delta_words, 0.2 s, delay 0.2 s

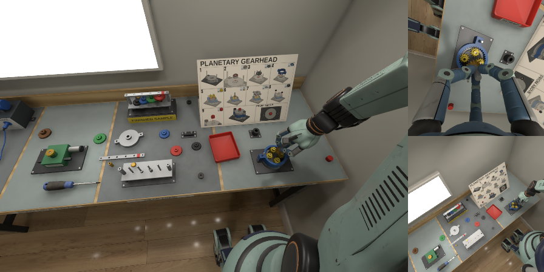R 292 570 313, -22 97 10, 8 -8 99, 7, tips 0 -10 146, 10 6 146, -10 6 146. Base. Head -6 58. Camera 700, 0 85 53, 100 0 0

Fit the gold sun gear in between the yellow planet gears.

R left 2 down 13 tipleft 1 close 7t500510495i488493493m514493491 B500500500
